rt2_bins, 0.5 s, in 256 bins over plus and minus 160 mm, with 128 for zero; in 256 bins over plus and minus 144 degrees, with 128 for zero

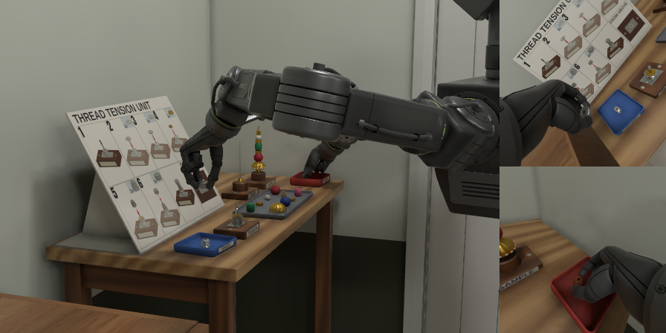R 673 -396 21, 40 28 -87, 58 -82 0, 12, tips 13 22 104, 13 56 105, 6 38 53, -9 35 47, -18 35 43. L 507 296 139, 0 0 -100, -100 2 0, 13, tips 12 -28 104, 20 -54 105, 4 -53 104, -8 -36 47, -18 -35 43. Base. Camera -281 1354 409, 54 -83 -18, -84 -54 0

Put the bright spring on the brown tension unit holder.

0 115 181 169 129 127 134 202 128 128 128 128 128 128 128 128 133 128 128 131 128 128 130 128 128 128 128 128 128 255 128 128 128 128 128 128 128 128 128 128 128 128 128 128 128 128 128 128
